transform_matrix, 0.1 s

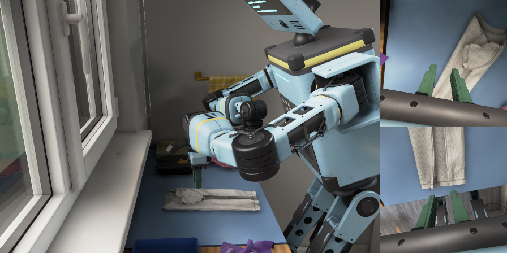R 242 23 895, 1 5 -100, 1 -100 -5, 27. L 441 122 896, 0 -9 -100, 12 -99 9, 27. Base. Camera 474 1174 1416, -1 -95 -30, -100 2 -3
right matrix: 1.000 0.006 0.008 0.242 0.006 -0.999 0.049 0.023 0.008 -0.049 -0.999 0.895; gripper: 0.027
left matrix: 0.993 0.116 -0.003 0.441 0.116 -0.989 -0.089 0.122 -0.013 0.088 -0.996 0.896; gripper: 0.027
base: 0.000 0.000 0.000

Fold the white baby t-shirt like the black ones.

right matrix: 0.994 0.111 0.008 0.242 0.110 -0.992 0.066 0.016 0.015 -0.064 -0.998 0.891
left matrix: 0.977 0.212 -0.011 0.424 0.210 -0.972 -0.110 0.123 -0.034 0.105 -0.994 0.893; gripper: 0.028
